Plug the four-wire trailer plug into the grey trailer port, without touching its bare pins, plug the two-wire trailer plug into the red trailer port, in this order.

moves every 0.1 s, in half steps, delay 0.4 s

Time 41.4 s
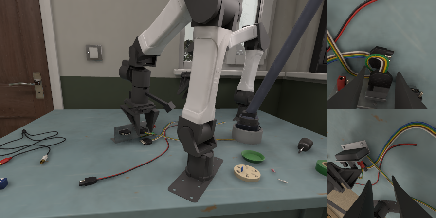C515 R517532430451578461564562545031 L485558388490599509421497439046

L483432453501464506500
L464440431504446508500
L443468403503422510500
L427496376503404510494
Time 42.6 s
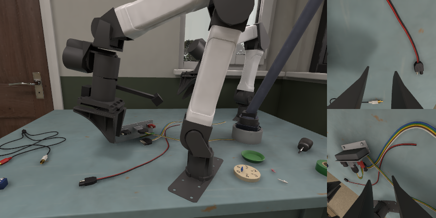C515 R517532430451578461564562545031 L468550352483599497496497400033

L507540478500484493500
L516532492500494493500
L517522497
L511514498499498494500
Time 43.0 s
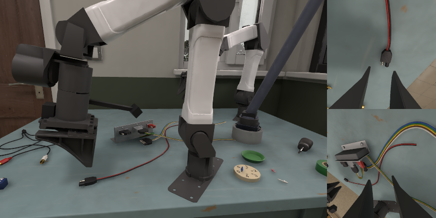C515 R517532430451578461564562545031 L460556335485598491534497406033

hold
hold
L500516497498498499500
L495522496497498500500
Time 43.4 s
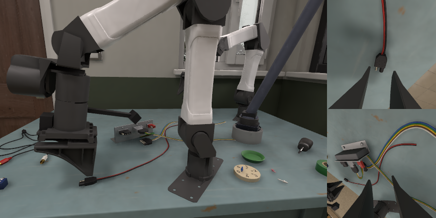C515 R517532430451578461564562545031 L462559334487599491536496407033

L494534498496498502500
L497544500496498502500
L504548498
L508546496497498498500
L511536496498498496500
L511528496
